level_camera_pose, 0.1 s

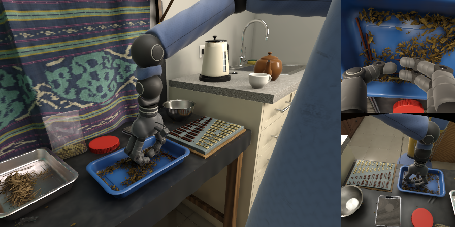R -98 374 591, -12 98 13, -71 0 -70, 4, tips 0 -14 159, 15 13 159, -15 13 160. Base. Camera 385, -1 34 94, 100 4 0
R476594398488598513429500430004t500500500i500500500m500500500 B500500500

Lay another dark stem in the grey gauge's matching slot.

R476594399488598513429500430005i500500501
